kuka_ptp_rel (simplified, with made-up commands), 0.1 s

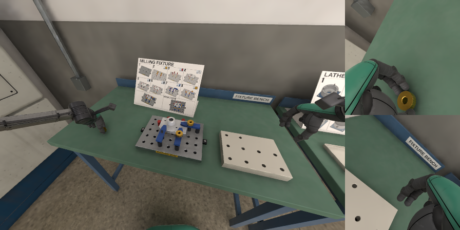R joints 135 113 -114 132 69 -78 30, 380 -417 176, -1 0 -100, 98 -17 -1, 50, tips 15 15 124, 24 79 125, 6 79 125, -10 40 66, -22 39 60. L joints 105 64 -121 102 49 -59 87, 548 352 20, 0 0 -100, -86 -50 0, 31, tips 15 -25 124, 23 -71 125, 6 -71 125, -10 -40 65, -22 -39 59. Torso joints 271. Base. Head -2 35. Camera 130 -2 473, 75 -2 -66, -3 -100 0

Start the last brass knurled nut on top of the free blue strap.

L: PTP_REL {A1 -0.06, A2 -0.03, A3 -0.01, A4 -0.03, A5 -0.05, A6 0.04, A7 0.05}
L: GRIP(23.2)
